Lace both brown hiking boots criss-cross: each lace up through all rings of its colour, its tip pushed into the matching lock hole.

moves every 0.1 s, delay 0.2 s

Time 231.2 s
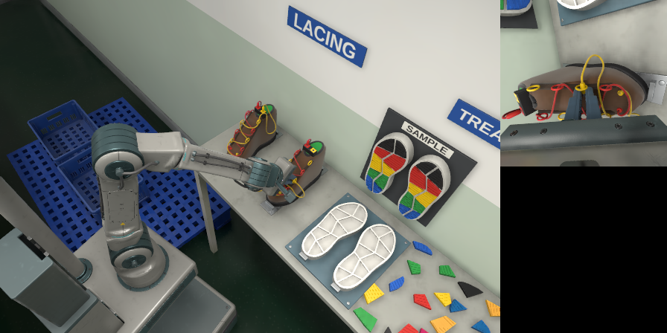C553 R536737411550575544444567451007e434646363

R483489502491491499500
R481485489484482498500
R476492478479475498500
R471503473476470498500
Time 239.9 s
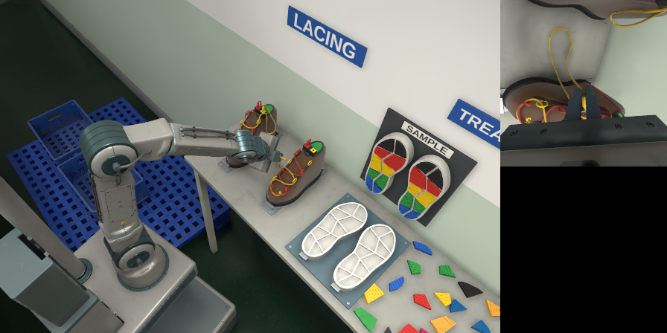C553 R526732430550575543534437570007e429646365

R500500500501501500500
R501500499
R501500498
R503500498
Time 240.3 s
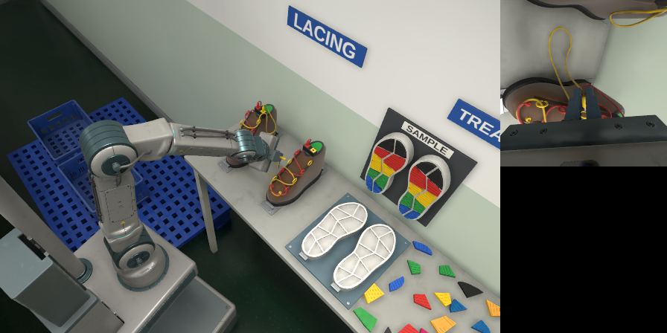C553 R526732430550575544535437569007e429646365

R504499497
R505499497
R505498496
R505499497
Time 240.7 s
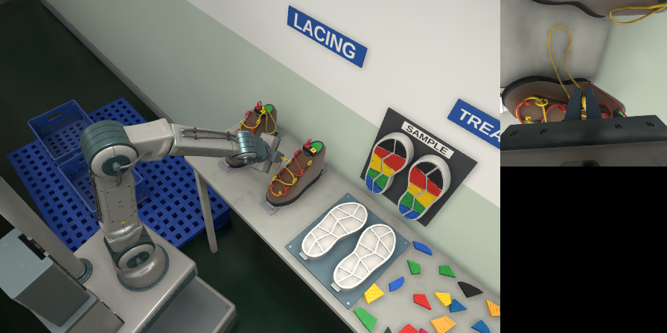C553 R528732429550575544535437569007e430646365

R505499497
R504499497
R504499496
R505500496
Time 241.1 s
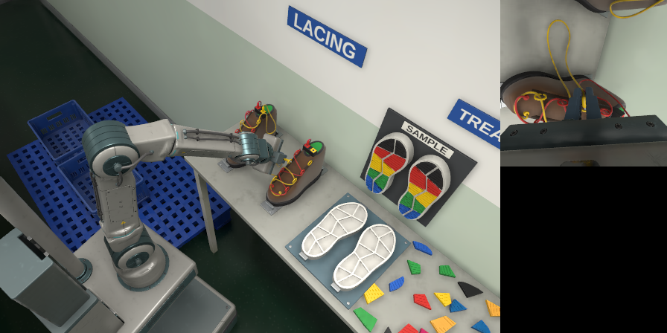C553 R530732427550575544535437569007e431646365

R505500497
R503500498
hold
hold
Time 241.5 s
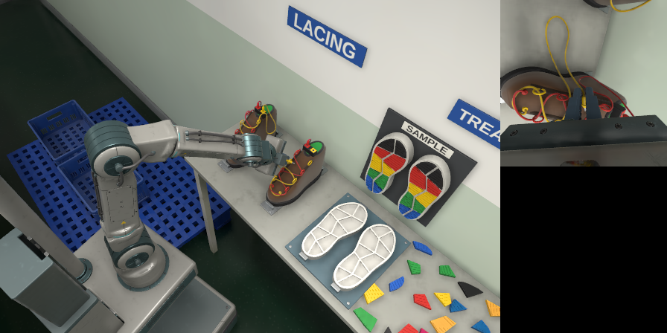C553 R532732426550575544535437569007e431646365

hold
R500500500500501500518
hold
hold
hold
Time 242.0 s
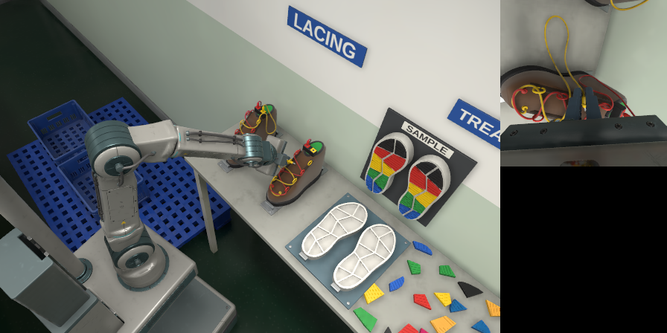C553 R532732426550575543535437569021e431646365

R502499498505506504500
R506496495512517511500
R510496491513519512500
R511500491507511507500
